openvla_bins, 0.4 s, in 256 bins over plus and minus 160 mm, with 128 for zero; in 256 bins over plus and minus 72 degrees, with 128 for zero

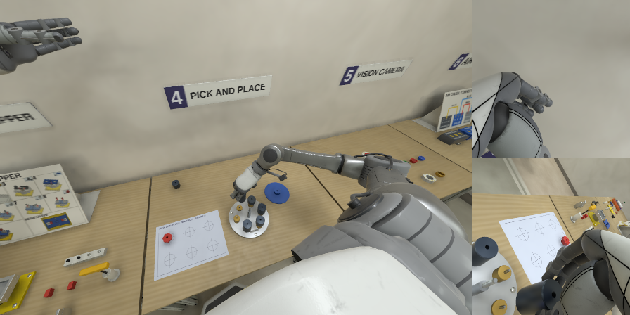R 25 158 693, -17 53 83, -77 46 -45, 33, tips 14 25 134, 25 74 135, 7 74 135, -11 47 60. L -381 -277 341, 90 -37 24, 43 63 -64, 104, tips 9 10 133, 25 -112 135, 7 -113 135, -11 -113 131. Camera 760, 0 -70 -71

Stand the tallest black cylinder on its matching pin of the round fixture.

124 156 158 128 119 119 45 128 128 128 128 128 128 128 128 128 128 128 128 128 128 127 128 128 128 255 128 128 128 128 128 128 128 128 128 128 128 128
